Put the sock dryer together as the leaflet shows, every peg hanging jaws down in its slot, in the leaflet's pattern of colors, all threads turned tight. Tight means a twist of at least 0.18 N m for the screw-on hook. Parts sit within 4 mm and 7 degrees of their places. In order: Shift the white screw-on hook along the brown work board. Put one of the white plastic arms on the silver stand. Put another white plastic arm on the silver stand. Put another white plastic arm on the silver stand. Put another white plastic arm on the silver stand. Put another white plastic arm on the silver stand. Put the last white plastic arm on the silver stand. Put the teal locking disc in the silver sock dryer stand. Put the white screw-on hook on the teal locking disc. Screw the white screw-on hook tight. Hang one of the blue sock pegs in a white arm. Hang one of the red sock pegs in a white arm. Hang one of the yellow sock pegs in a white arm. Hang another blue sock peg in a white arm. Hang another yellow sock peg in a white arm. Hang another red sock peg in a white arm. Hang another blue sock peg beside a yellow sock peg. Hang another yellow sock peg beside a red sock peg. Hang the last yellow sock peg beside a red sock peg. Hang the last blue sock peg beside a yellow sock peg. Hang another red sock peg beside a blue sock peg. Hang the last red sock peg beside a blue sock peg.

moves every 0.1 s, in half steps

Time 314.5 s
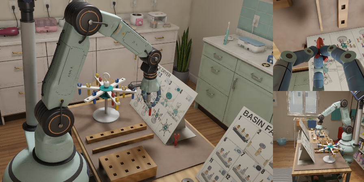C529 R525672532509599506525491596006t500490647i510506647m490506647e459563486

R391456531501516502500
R389458532501516502500
R388460533499516503500
R387464531501516502500
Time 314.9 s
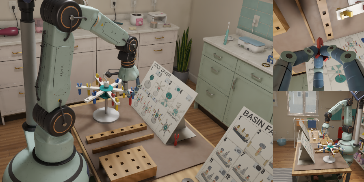C529 R501662539511599505537491593006t500490647i510506647m490506647e444559478

R387470531501516502500
R387476531501516502500
R386480534501514502500
R384488535502514504500
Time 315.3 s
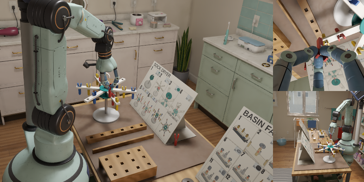C529 R476657546513599505547490588006t500490647i510506647m490506647e438558469

R385498532502512504500
R395512530501510502500
R413526526501510502500
R446536518
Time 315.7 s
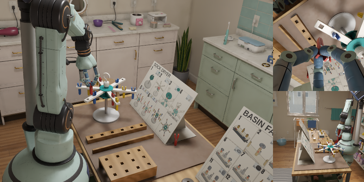C529 R453659551513599504554489583006t500490647i510506647m490506647e440558471

R478536510500504504500
R495522504499502503500
hold
Ri495498498
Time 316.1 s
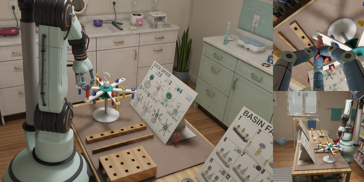C529 R451664553512599504556490582006t500490647i510506647m490506647e440558475

hold
R500500500501500502500
R501504502
R501506502503502503500
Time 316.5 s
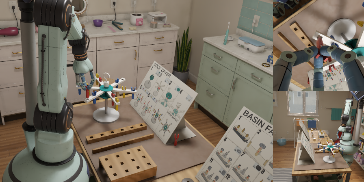C529 R451665553511599504556490582006t500490647i510506647m490506647e440558475

R501510502
R502510499500500500500
R500512500
R500514500
